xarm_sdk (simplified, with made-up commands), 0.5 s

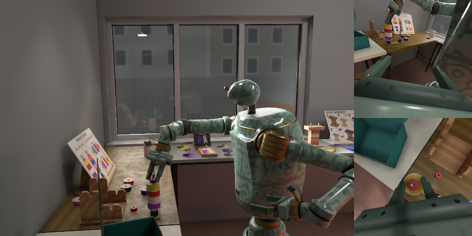R 566 106 993, 35 35 -87, 71 -70 1, 42. L 148 285 943, 62 -77 -15, -78 -63 -4, 110. Base. Camera 543 1239 1419, -8 -99 -14, -100 8 -2
right.set_servo_cartesian([565.9, 106.3, 993.2, 179.4, -29.4, 45.8])
right.set_gripper_position(325)
left.set_servo_cartesian([148.3, 284.5, 943.2, -166.1, -81.1, -64.8])
left.set_gripper_position(850)
base.move(0.0, 0.0, 0.0)

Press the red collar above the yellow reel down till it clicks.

right.set_servo_cartesian([568.5, 109.5, 1010.2, 179.3, -29.5, 45.8])
left.set_servo_cartesian([148.2, 284.5, 943.2, -166.1, -81.0, -64.9])
